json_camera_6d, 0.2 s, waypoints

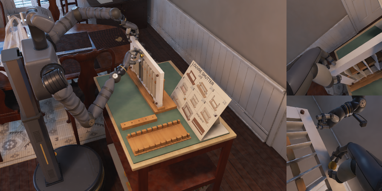R -18 -255 1758, 93 -21 31, -20 -98 -7, 27, tips 14 26 124, 24 68 125, 6 68 124, -10 42 56, -22 42 51. L -70 -386 1874, 3 77 63, -92 27 -28, 18, tips 15 -23 124, 15 -70 126, 6 -43 74, -10 -40 66, -21 -39 59. Base. Camera 1191, -1 -78 -63
{"right": {"position": [-0.018, -0.255, 1.758], "rotation": [-0.320, -0.004, 0.947, -0.196, -0.978, -0.070], "gripper": 0.027, "thumb": [0.014, 0.026, 0.124], "index": [0.024, 0.068, 0.125], "middle": [0.006, 0.068, 0.124], "ring": [-0.010, 0.042, 0.056], "little": [-0.022, 0.042, 0.051]}, "left": {"position": [-0.070, -0.386, 1.874], "rotation": [0.394, 0.572, -0.720, -0.919, 0.274, -0.285], "gripper": 0.018, "thumb": [0.015, -0.023, 0.124], "index": [0.015, -0.070, 0.126], "middle": [0.006, -0.043, 0.074], "ring": [-0.010, -0.040, 0.066], "little": [-0.021, -0.039, 0.059]}, "base": [0.000, 0.000, 0.000]}

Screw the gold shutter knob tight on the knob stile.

{"right": {"position": [-0.017, -0.255, 1.759], "rotation": [-0.297, 0.124, 0.947, -0.233, -0.971, 0.054], "gripper": 0.029, "thumb": [0.015, 0.024, 0.124], "index": [0.025, 0.069, 0.125], "middle": [0.006, 0.069, 0.124], "ring": [-0.010, 0.041, 0.059], "little": [-0.021, 0.040, 0.056]}, "left": {"position": [-0.070, -0.378, 1.880], "rotation": [0.393, 0.576, -0.717, -0.920, 0.255, -0.299], "gripper": 0.020, "thumb": [0.015, -0.024, 0.125], "index": [0.015, -0.071, 0.126], "middle": [0.006, -0.044, 0.074], "ring": [-0.010, -0.040, 0.066], "little": [-0.021, -0.039, 0.060]}, "base": [0.000, 0.000, 0.000]}
